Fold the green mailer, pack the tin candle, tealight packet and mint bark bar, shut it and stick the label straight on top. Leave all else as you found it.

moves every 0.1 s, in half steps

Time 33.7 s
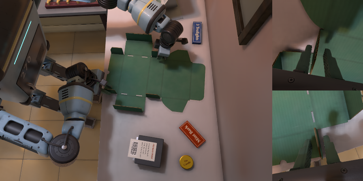C571 R450738329542591493484500401025e426675256 L513741374479598503484500401026e461672413

R500500500 L500500500
hold
R500500500500500500493 L500502500500500500493
hold
R500500500498500501493 L500500500500500500493
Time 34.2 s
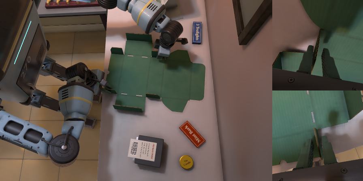C571 R451738329542591493484500401018e426675256 L513741374479598503484500401019e461673413

R500498500500500500493 L500500500500500500493
R500498500500500500495
R500500500500500500496 L500500500500500500496
R500500500500500500497
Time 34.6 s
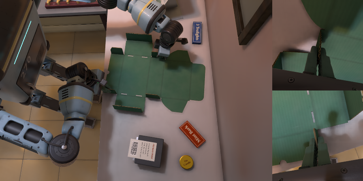C571 R450738329542591493484500401004e426675256 L513741374479598503484500401005e461672413

R500500500500500500497 L500500500500500500497
hold
hold
hold
R501500502500500500504
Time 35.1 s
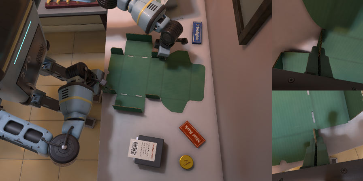C571 R450738329541591492484499401002e426675256 L513741374479598503484500401002e461672413

L499500498500498500504
hold
R500500500
hold
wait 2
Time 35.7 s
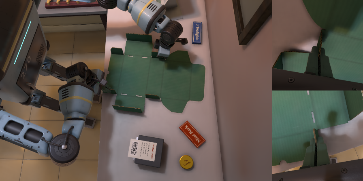C571 R450738329541591492483499401002e426675257 L513741374479598504484500401002e461672413

R507498501504500516500 L500496500498500492500
R515494499506500533500 L498492501498500483500
R517494498507500539500 L496490502495498478500
R516496496508500541500 L495490503494498476500e496490568
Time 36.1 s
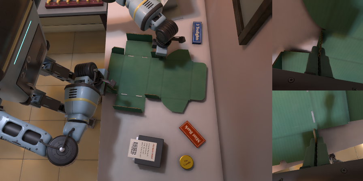C571 R453737329522597496484499401002e426673255 L512740374490599502484500401002e460672422

R514496497507500542500 L495490503496498475500e495488559
R516496496507500542500 L494490501497498477500
R516498496507502542500 L495492503497500477500
R517498498507502542500 L495492503497500477500
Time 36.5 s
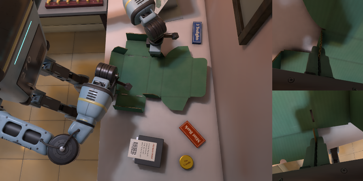C571 R457736328491600501484500401002e428673258 L510738374508600499484500401002e459670434

R514500497506500540500 L495492503497500477500
R516502496506500540500 L494492501495500473500
R524510494506502536500 L490492503495500466500
R531518495503502526500 L487492505493498458500
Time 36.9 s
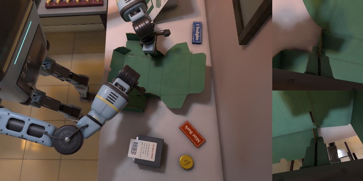C571 R461736327462592506484500401002e430676267 L508736375528596496485501401002e456670443

R536534492498500505500 L482494505492500456500
R541550492494502480500 L480496501493502458500
R540566490492504464504e495508487 L484498500495502466500e483512527
R534570491492502459500 L486498499496502475500e488508520
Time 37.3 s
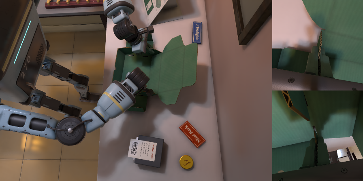C571 R469741326466594506485501401003e431676271 L504735376556583492485500401002e452672451

R521548493493502470500 L482500501497502481500
L476508502497500486500
R503518496 L472514503498500492500
L470516500500502496500
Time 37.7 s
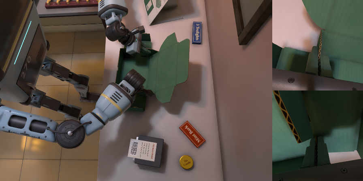C571 R471746326476597504485501401003e430677269 L499736377565576491486500401002e449675454

R504512498496502493500 L470520498499504498500
L470526498500506500500
L468536499
L468544499
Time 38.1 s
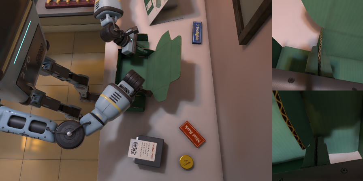C571 R471746325477597504485501401003e430677269 L495737377570571490486499401003e447678456

L474542498504504512504
hold
hold
L496524497502504508500
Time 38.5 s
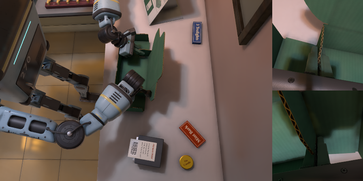C571 R471746325477597504485501401003e430677269 L492740377568572490486500401003e447680456

hold
hold
hold
L494522501499498494500
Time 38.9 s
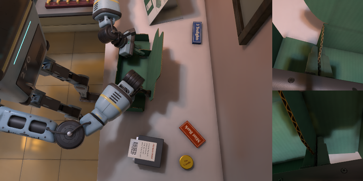C571 R471746325477597504485501401003e430677269 L492740377568572490486500401002e447680456

R505506502497502495522 L492522502498494483500
R505504502 L492518502499496489500e496516493
R505500502
hold
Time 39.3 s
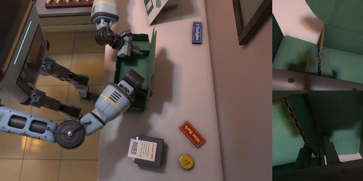C571 R472747326479598503485500401025e430677269 L491741377575566491488499401002e446682455

R502490499499502498503
R506454499499500498500
R512414498500496496505
R513396495502496495500
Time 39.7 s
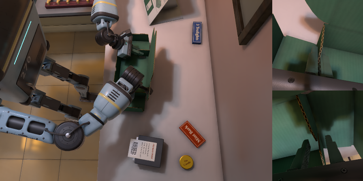C571 R473736325481598503486500401033e431672267 L491741377575566491488499401002e446682455

R510402485503496494524e502446470
R506430465513498486500
R501462443523502479533
R498480428530502475500
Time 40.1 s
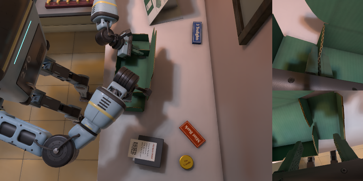C571 R474720318492599512487511401071e427665253 L491741377575566490488499401002e446682455

R498486433528502476500
R497492461516502487500
R499498489505500497500
hold
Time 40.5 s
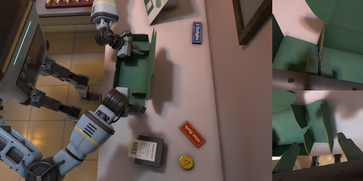C571 R473718309503597525488526404080e417667239 L491741377575566491488499401002e446682455

R503502501
hold
hold
R503502501
R503504501
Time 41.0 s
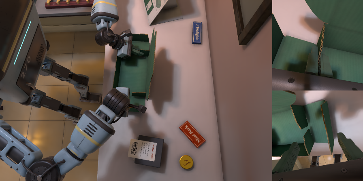C571 R473718309503597525488526404080e418667239 L491741377575566490488499401002e446682455

hold
hold
hold
R493514529486500496493
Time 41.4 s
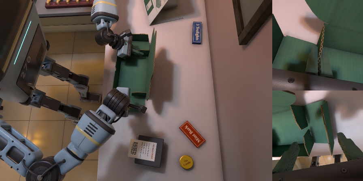C571 R473719309503597524488524404080e418667239 L491741377575566491488499401002e446682455

R484526559472500495500e539490552
R481532571467500493493e549490569
R485534565471502493493e544498574
R491546543479500495500
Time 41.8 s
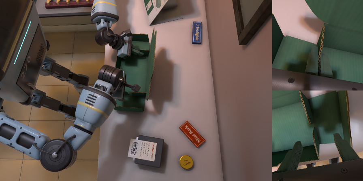C571 R469726323508600502488503401066e427666253 L491741377575566490488499401002e446682455

R498556522490500498493
R502562508496500500500
R505558502500500500493
R504536500
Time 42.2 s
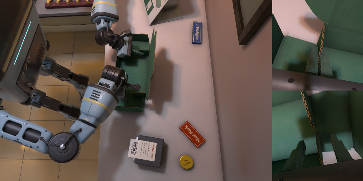C571 R470739325508600499488500401052e428672258 L491741377575566491488499401002e446682455

R500512500500500500493
hold
R500500500500500500493
hold
